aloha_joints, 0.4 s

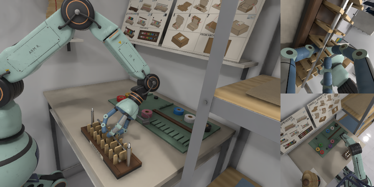R joints 27 31 97 -19 84 161, 256 -249 62, -74 -6 -67, -67 2 74, 27, tips 0 -27 146, 16 10 145, -16 10 146. Torso joints 163. Base. Camera -11 -727 450, 60 71 -37, 78 -62 8
[0.466, 0.547, 1.696, -0.327, 1.466, 2.807, 0.19, 0.000, -0.027, 0.146, 0.016, 0.010, 0.145, -0.016, 0.010, 0.146, 0.163, 0.000, 0.000, 0.000]

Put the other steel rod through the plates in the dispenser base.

[0.469, 0.540, 1.710, -0.329, 1.458, 2.807, 0.36, 0.000, -0.039, 0.146, 0.027, 0.016, 0.147, -0.027, 0.015, 0.147, 0.163, 0.000, 0.000, 0.000]
